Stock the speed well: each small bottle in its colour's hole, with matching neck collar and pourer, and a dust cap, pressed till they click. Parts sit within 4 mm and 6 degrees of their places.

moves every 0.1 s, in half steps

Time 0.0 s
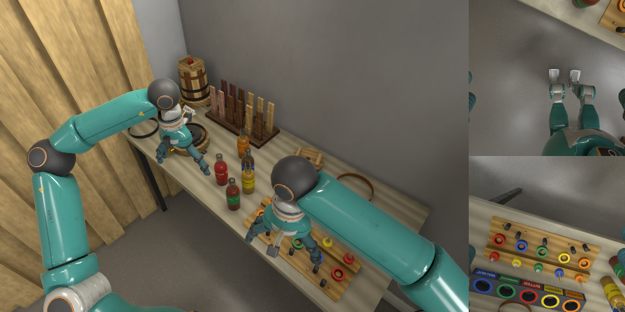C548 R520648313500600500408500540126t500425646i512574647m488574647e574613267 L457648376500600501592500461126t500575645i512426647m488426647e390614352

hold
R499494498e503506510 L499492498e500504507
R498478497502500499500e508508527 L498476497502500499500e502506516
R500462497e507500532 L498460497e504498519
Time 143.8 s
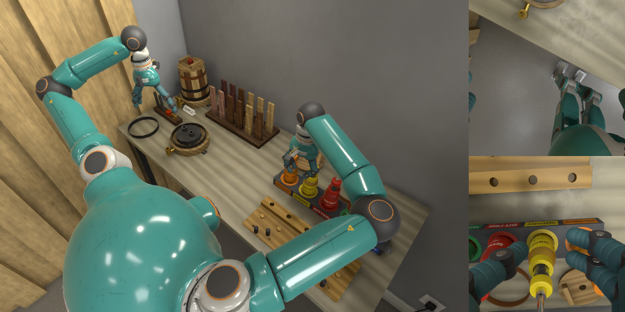C548 R542679389499600501428499569033t500475645i512525646m488525646e566630318 L424644443500600500595500469126t500575645i512426647m488426647e357614424

R425556446e513520478
R428562447e511520482
R430566447
R433568450500500500500
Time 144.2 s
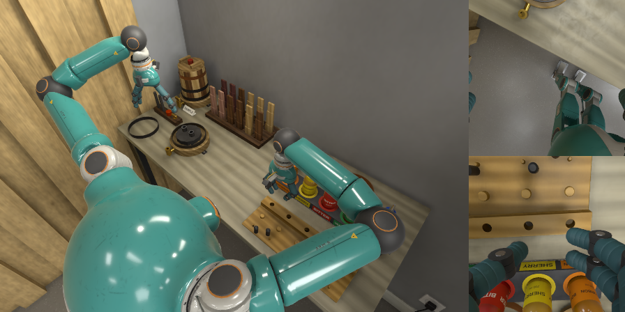C548 R527692377500600500428499569033t500474645i512525646m488525646e568635314 L424644443500600500595500469126t500575645i512426647m488426647e357615424

R435570454
R439576456
R443578458
R452574466
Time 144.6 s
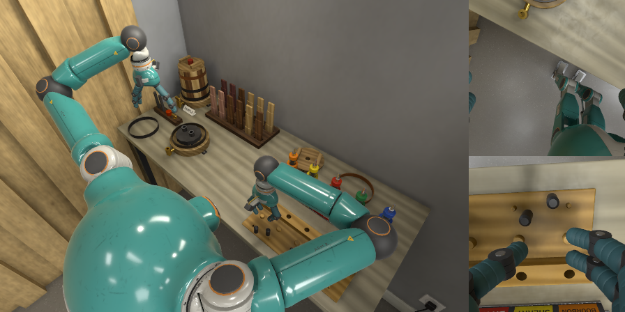C548 R514708367500600500427500569033t500474645i512525646m488525646e568643315 L424644443501600500595500469126t500575645i512426647m488426647e357615424

R465564474
R477548482
R487532490
R495516496
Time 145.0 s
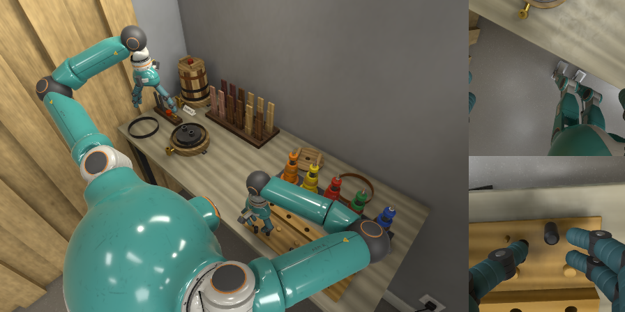C548 R510717364500600500427499569033t500474645i512525646m488525646e567651316 L424644443501600500595500469126t500575645i512426647m488426647e357615424

hold
hold
R500512500499500498500t500503500i500496500m500496500
R501522502t500504500m500495500
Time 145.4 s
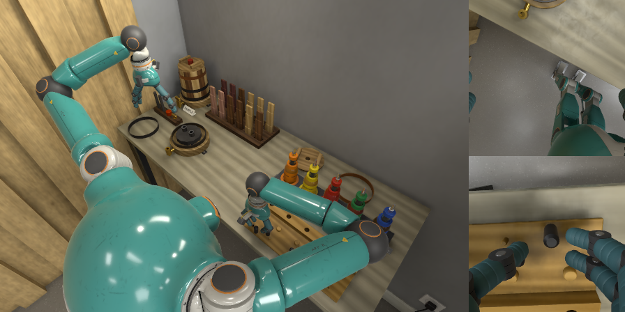C548 R510719364500600500427500569031t500475645i512524646m488523646e567652317 L424644443501600500595500469126t500575645i512426647m488426647e357615424

R502526499i500496500
R502524499t500504500i500496500m500495500
R500520500t500504500i500496500m500495500
R500512500t500504500i500496500m500495500
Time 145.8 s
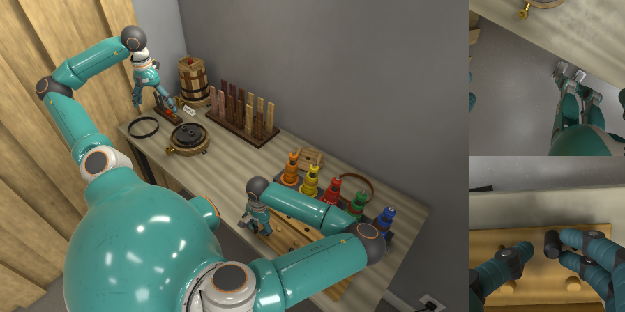C548 R510724364500600500427500569021t500480645i512519646m488518647e567655317 L424644443500600500595500469126t500575645i512426647m488426647e357615424

R500506500t500504500i500496500m500495500
Rt500504500i500496500m500495500
Rt500504500i500496500m500495500
Rt500504500i500496500m500495500
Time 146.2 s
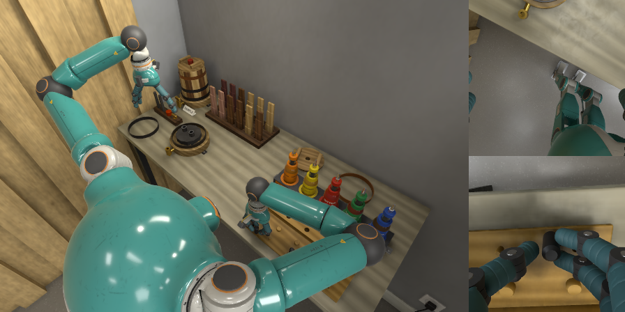C548 R510724364500600500427500569012t500484645i512515646m488513647e567655316 L424644443500600500595500469126t500575645i512426647m488426647e357615424

Rt500504500i500496500m500495500
Rt500504500i500496500m500495500
Rt500499500i500495500m500495500
Rt500501499i500499499m500498499
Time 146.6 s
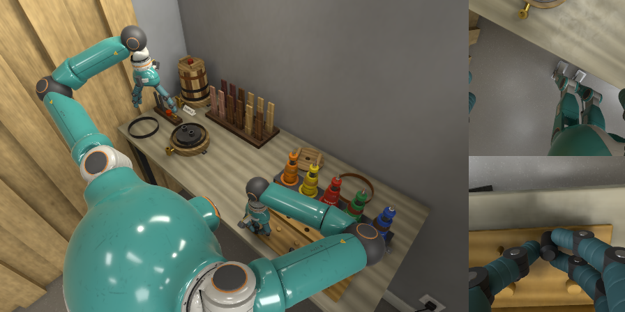C548 R510724364500600500427500569007t500486646i512511647m488508647e567655316 L424644443501600500595500469126t500575645i512426647m488426647e357615424

Rt500505498i500497499m500497498
Rt500510496i500497498m500496497
R500498500i500495498m500495497
R500482500m500494498
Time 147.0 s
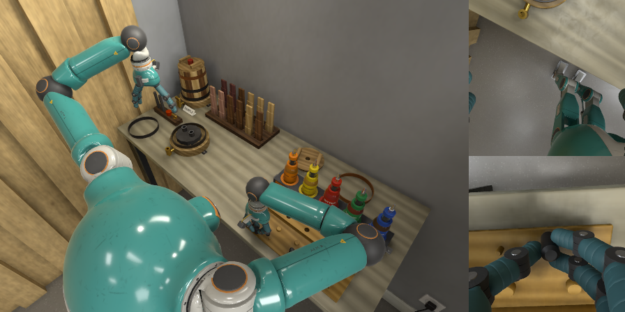C548 R510724364500600500427500569005t500488645i512512646m488508646e567655316 L424644443500600500595500469126t500575645i512426647m488426647e357615424

R501460502i500494498
R504436505m500494498
R506418511e504442502
R514408522501500502500
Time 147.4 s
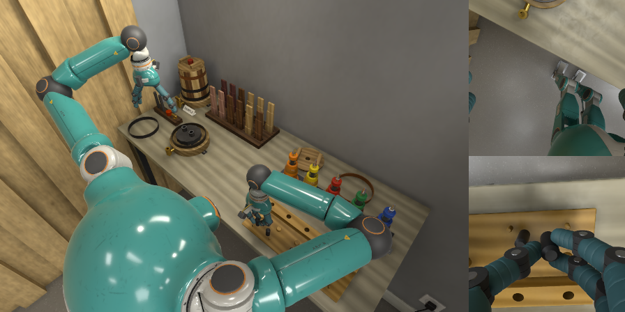C548 R511711365500600500427500569004t500488644i512512646m488508646e567647317 L424644443501600500595500469126t500575645i512426647m488426647e357615424

R524404535
R532408546
R538414557501500502500
R542422563
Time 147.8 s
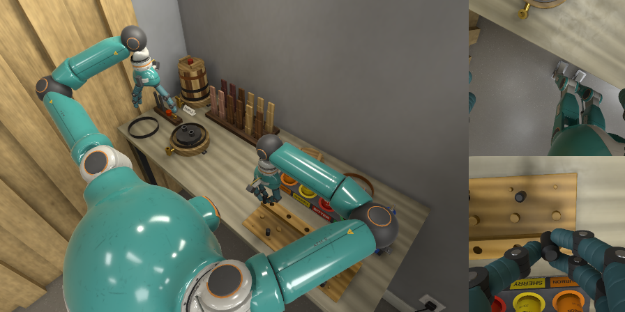C548 R518690376499600501428498569004t500488644i512512646m488508646e567636318 L424644443500600500595500469126t500575645i512426647m488426647e357614424

R548428567501500502500
R548434571
R552442576501500502500
R553448578
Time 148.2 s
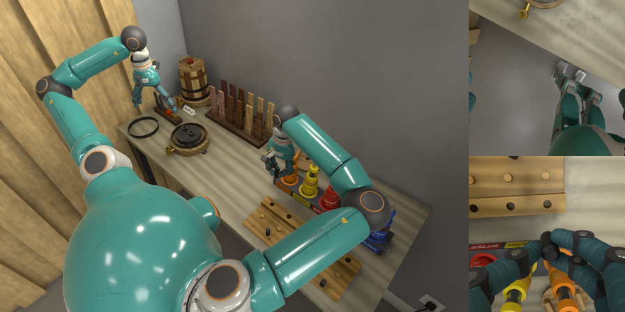C548 R529676392497600501428497569004t500488644i512512646m488508646e563630324 L424644443500600500595500469126t500575645i512426647m488426647e357614424

R556452581503500500500e470474543
R558458584e463474550
R560466583e456480555
R554480575e452488556
